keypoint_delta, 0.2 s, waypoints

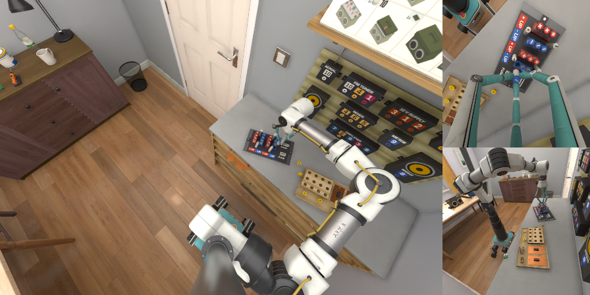R 335 897 437, 2 100 0, 40 -1 92, 12, tips 0 -12 198, 11 7 199, -10 6 199. Base. Camera 1045, 0 92 40, 100 0 0

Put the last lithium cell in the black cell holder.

R495543504506500512495500491t500510497i483490493m518492493 B500500500
